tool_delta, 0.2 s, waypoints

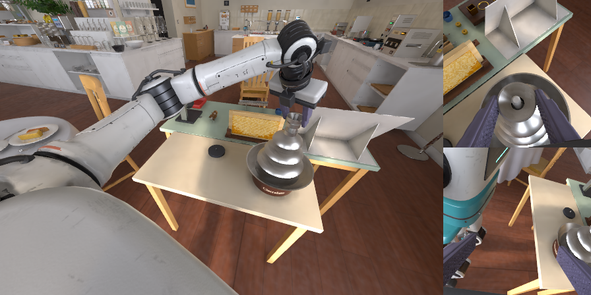R 308 160 -63, -60 67 43, 39 -22 90, 128. L 248 260 434, 41 84 36, 65 0 -76, 57. Base. Head 34 42. Camera 598, 0 67 74, 100 0 0

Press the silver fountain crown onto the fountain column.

R500500500 L499501500500500500513 B500500500 E500500
